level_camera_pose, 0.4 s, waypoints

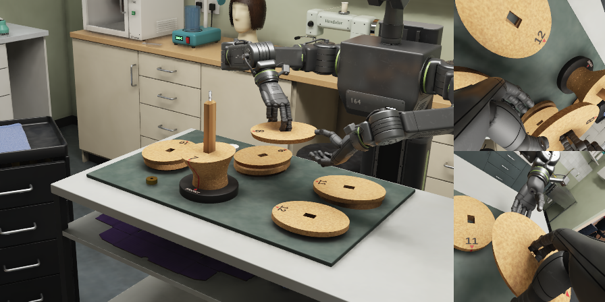R 151 543 1592, 1 100 -3, 40 -3 -92, 75, tips 13 -11 103, 18 84 106, 1 70 105, -8 33 56, -18 33 50. L 237 550 1484, -69 -5 72, 9 -100 2, 45, tips 13 -11 104, 18 -69 106, 3 -69 105, -11 -68 102, -23 -70 92. Base. Camera 1591, 1 36 93, 100 -2 0
R538636648501600497540497408075t500500500i500500500m500500500r500500500l500500500 L559638621431495572509400502045t500500500i500500500m500500500r500500500l500500500 B500500500

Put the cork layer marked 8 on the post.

R538636648501600497540496408075i503507498m499495499 L556637624431494572509400501036t500495500i499505499m500505500r500505500l500506500
